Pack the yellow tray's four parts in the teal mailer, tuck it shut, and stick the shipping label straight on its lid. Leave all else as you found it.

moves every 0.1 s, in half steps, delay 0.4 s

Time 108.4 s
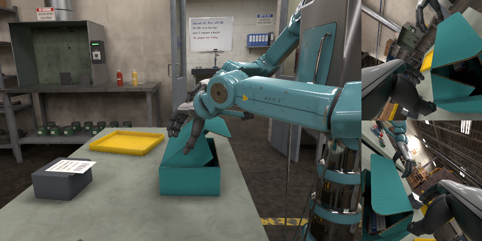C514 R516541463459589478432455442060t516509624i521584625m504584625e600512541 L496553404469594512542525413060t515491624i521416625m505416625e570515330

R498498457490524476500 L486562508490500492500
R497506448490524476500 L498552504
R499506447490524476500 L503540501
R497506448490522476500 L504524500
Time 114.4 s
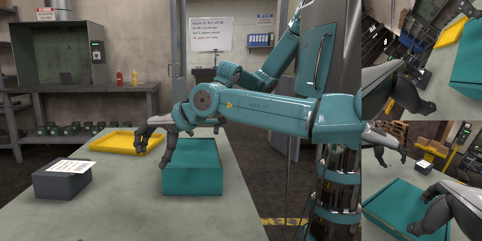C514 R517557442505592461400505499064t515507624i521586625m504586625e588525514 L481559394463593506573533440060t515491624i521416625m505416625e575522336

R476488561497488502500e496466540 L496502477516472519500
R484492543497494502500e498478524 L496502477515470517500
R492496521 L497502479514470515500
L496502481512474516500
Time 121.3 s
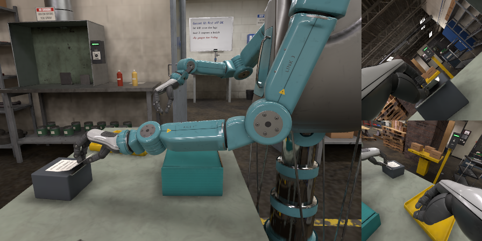C514 R483551495502591458400500494005t515537624i521557625m504557625e572512547 L431564413434574511573567487000t515458623i521448624m504447624e546533374

L577478561502502511500e560524529
L579492565503502512500e556518523
L580502566502502511500e543510509
L580502566502502511500e530506503
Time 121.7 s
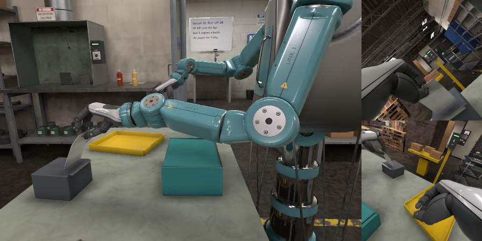C514 R483551495502591458400500494005t515537624i521557625m504557625e572512547 L437548417432573512572569487000t515458623i521448624m504446624e548533368

L581502568503502512500e517504497
L581502568503502512500e510502501
L581504568503502512500e507502508
L581504568502502511500e513504518
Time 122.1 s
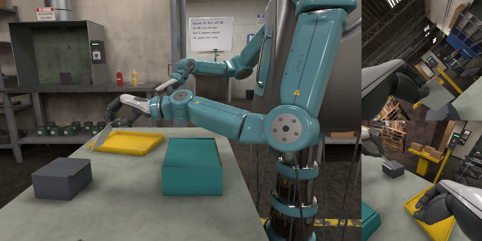C514 R483551495502591458400500494005t515537624i521557625m504557625e572512547 L454546432427567514566574487000t515458623i521448624m504446624e558536371

L577502566502502511500
L573502563503502510500
L561502552502502508500
L545502536501502506500
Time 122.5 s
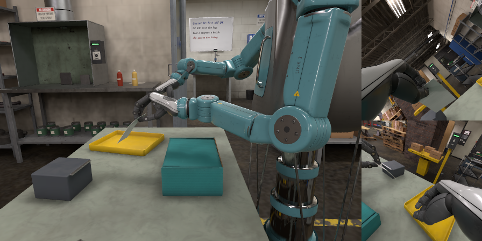C514 R483551495502591458400500494005t515537624i521557625m504557625e572512547 L471546446421559516558580488000t515458623i521448624m504446624e561537372

L524500521
hold
hold
hold
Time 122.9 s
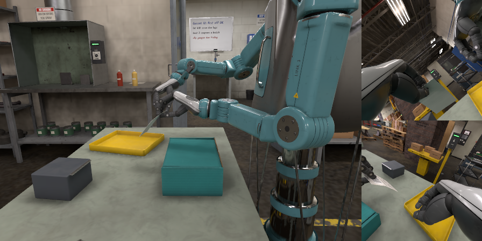C514 R483551495502591458400500494005t515537624i521557625m504557625e572512547 L485546458418554518553584489000t515458623i521448624m504446624e565538378

hold
hold
B497500502
B486501511
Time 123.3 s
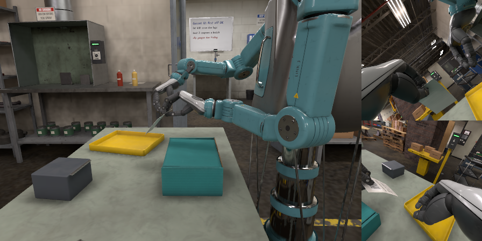C514 R483551495502591458400500494005t515537624i521557625m504557625e572512547 L488546461417553518552585489000t515458623i521448624m504446624e566538380

B471503524
B458504535
B451504540
B451504539
B459504533
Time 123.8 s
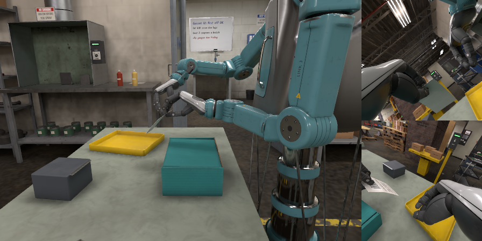C514 R484551492504591458400500492005t515537624i521557625m504557625e574512545 L490546457417553516552585490000t515458623i521448624m504446624e574538377

B473502523
B489501510
hold
hold
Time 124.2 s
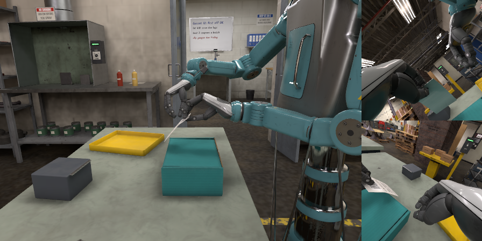C514 R498551474508591459402500481005t515537624i521557625m504557625e580512537 L508545440416553508553585496000t515458623i521448624m504446624e596538370

hold
hold
hold
hold
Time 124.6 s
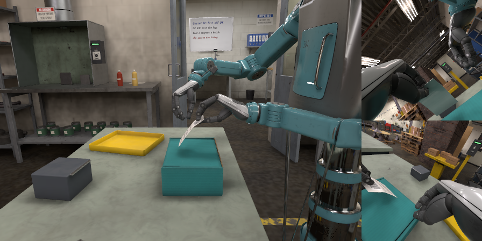C514 R503551467509591459403500477005t515537624i521557625m504557625e582512534 L514546434415553504553585498000t515458623i521448624m504446624e606538368

L497526502
L496550505
L499556505
R500500496 L505552504
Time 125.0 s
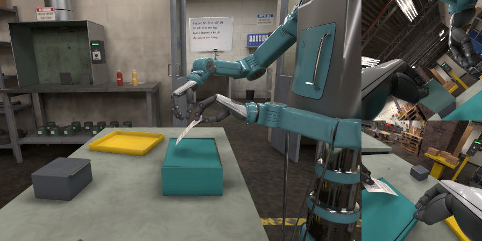C514 R503551468509591459403500477005t515537624i521557625m504557625e582512534 L514546434415553504553585498000t515458623i521448624m504446624e605538368

R498504473 L513546502
R495510445 L516540500
R490514422 L516538500
R488518407500502500500 L513534499
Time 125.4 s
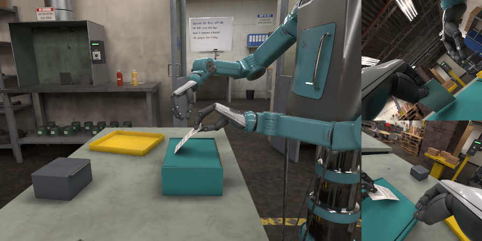C514 R503551467509591459403500477005t515537624i521557625m504557625e582512534 L514555435415553504553585498000t515458623i521448624m504446624e603538370

R491524403 L507520500
R494532405 L502508499
R500542426
R502550450 L500500500
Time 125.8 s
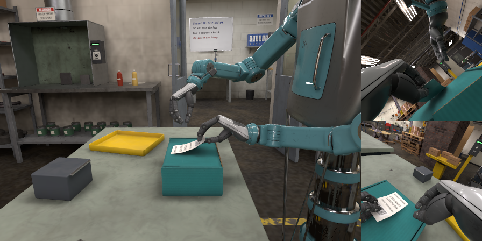C514 R502553454510591459403500477005t515537624i521557625m504557625e577516523 L517564435415553504553585498000t515458623i521448624m504446624e603538371

R502544473 Lt501492497
R502532487
R501526497
R501524502
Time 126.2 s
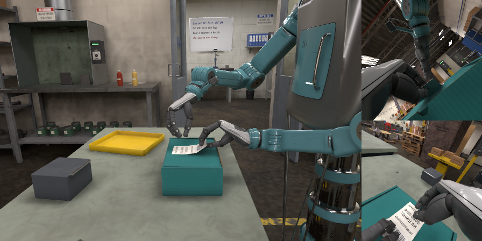C514 R501561436509591459402500478005t515537624i521557625m504557625e574521510 L517566435415553504553585498000t515458623i521448624m504446624e603538371

R504522502
hold
Rm499504503
Rm499505504
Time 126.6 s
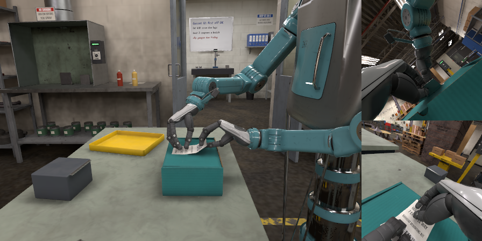C514 R501567434509590458403499478005t515537624i521557625m505556624e575522508 L517566435415553504553585498000t515458623i521448624m504447624e603538371

Rm499506504
Rm499507505
hold
Rm499508506 L498500501
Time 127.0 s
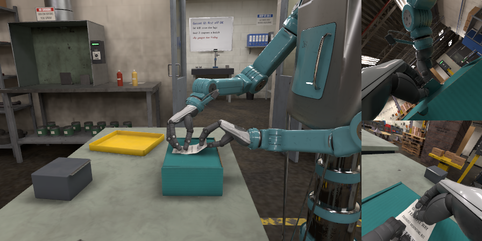C514 R500567433508590458403498478004t515537624i521557625m505554622e575523507 L517566435415553504553585498000t515459623i521448624m504447624e603538371

R505518504m499509506
hold
Rm499510506
Rm499511506
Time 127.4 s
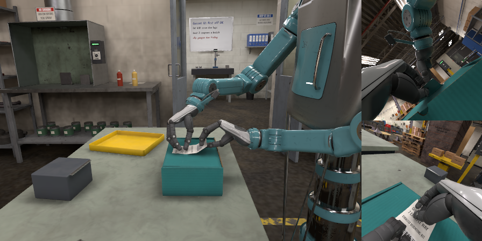C514 R500567433508590458403498478004t515537624i521557625m504554623e575523507 L518566435415553504553585498000t515459623i521448624m504447624e603538371

Rm499512506 Lt500496499i499505498m500501499
Rm499513506 L498498501t501500500i500501500m500501500
Rm499513507 L498496501t500501500i500499500m500499500
Rm499514507 L500496500t500502500i500498500m500498500
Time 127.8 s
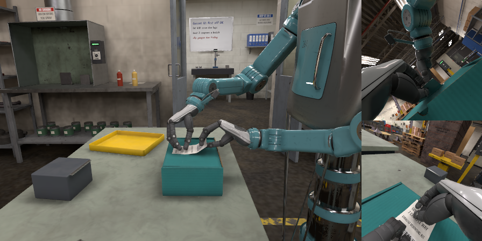C514 R500567433508590458403498478003t515537624i521557625m504553624e575523507 L517566435415553504553585498000t515459623i521448624m504447624e603538371

Rm499515507 Lt500502500i500497500m500497500
L502498499t500503500i500497500m500496500
Rm499516507 L504498500t501503500i500497500
Rm499517507 L507498500
